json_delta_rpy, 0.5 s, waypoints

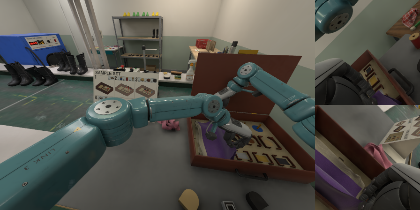R 591 -323 120, -3 -20 -98, 17 96 -20, 0, tips 16 45 122, 21 57 125, 4 61 124. L 392 -293 120, -3 -20 -98, 16 97 -20, 0, tips 16 -43 122, 20 -57 125, 4 -57 125. Base. Head 0 37. Camera 161 0 490, 80 0 -60, 0 -100 0

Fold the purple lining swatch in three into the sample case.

{"right": {"position": {"x": -0.2, "y": 3.6, "z": -2.6}, "rotation": {"roll": 1.0, "pitch": 0.0, "yaw": 0.0}, "thumb": {"thumb_x": 1.1, "thumb_y": 6.1, "thumb_z": -2.2}, "index": {"index_x": -0.6, "index_y": -8.3, "index_z": -3.0}, "middle": {"middle_x": 0.0, "middle_y": 0.3, "middle_z": 0.0}}, "left": {"position": {"x": 0.8, "y": 2.9, "z": -2.7}, "rotation": {"roll": 1.0, "pitch": -0.1, "yaw": 0.0}, "thumb": {"thumb_x": 0.2, "thumb_y": -7.4, "thumb_z": -2.7}, "index": {"index_x": -0.3, "index_y": 8.2, "index_z": -3.0}, "middle": {"middle_x": 0.3, "middle_y": 3.3, "middle_z": -1.4}}, "head": {"pan": 0.1, "tilt": 0.0}}
